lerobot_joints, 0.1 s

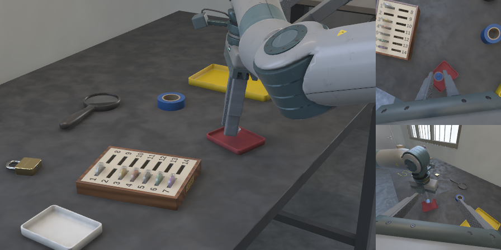R joints 17 44 3 121 -105 72 -9, 609 -292 212, 61 61 -50, 66 -75 -11, 128. L joints 68 -11 -73 59 -128 97 92, 660 -150 43, 12 7 -99, 46 -89 0, 31. Torso joints 713. Camera 295 841 552, 38 -82 -43, -91 -41 -1
{"right_j1.pos": 17.0, "right_j2.pos": 43.8, "right_j3.pos": 3.1, "right_j4.pos": 121.3, "right_j5.pos": -104.9, "right_j6.pos": 72.2, "right_j7.pos": -8.8, "right_grip.pos": 100, "left_j1.pos": 67.9, "left_j2.pos": -10.8, "left_j3.pos": -72.5, "left_j4.pos": 59.5, "left_j5.pos": -127.8, "left_j6.pos": 96.6, "left_j7.pos": 91.7, "left_grip.pos": 24, "t1.pos": 713.0}

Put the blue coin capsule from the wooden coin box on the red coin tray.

{"right_j1.pos": 17.1, "right_j2.pos": 43.8, "right_j3.pos": 3.1, "right_j4.pos": 121.3, "right_j5.pos": -104.9, "right_j6.pos": 72.2, "right_j7.pos": -8.8, "right_grip.pos": 100, "left_j1.pos": 67.5, "left_j2.pos": -12.1, "left_j3.pos": -73.7, "left_j4.pos": 57.5, "left_j5.pos": -128.2, "left_j6.pos": 94.3, "left_j7.pos": 88.4, "left_grip.pos": 14, "t1.pos": 713.0}
